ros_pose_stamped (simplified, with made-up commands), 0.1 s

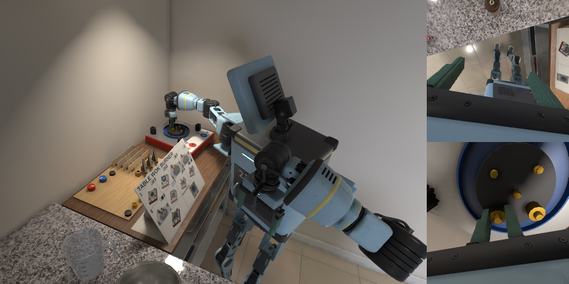R -35 -852 987, 0 0 -100, 25 97 0, 24. L 326 166 1286, 0 0 -100, 0 -100 0, 110. Base. Camera 762 402 1825, -59 -60 -54, -76 65 10
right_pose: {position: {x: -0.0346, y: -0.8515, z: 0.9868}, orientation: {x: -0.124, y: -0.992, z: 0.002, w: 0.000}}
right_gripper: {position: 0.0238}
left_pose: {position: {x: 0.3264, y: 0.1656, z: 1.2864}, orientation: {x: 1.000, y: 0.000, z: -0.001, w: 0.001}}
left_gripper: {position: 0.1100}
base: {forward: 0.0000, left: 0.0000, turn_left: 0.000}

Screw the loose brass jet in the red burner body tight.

right_pose: {position: {x: -0.0355, y: -0.8517, z: 0.9868}, orientation: {x: -0.364, y: -0.931, z: 0.005, w: -0.001}}
right_gripper: {position: 0.0149}
left_pose: {position: {x: 0.3261, y: 0.1658, z: 1.2867}, orientation: {x: 1.000, y: 0.000, z: 0.000, w: 0.001}}
base: {forward: 0.0002, left: 0.0002, turn_left: 0.000}
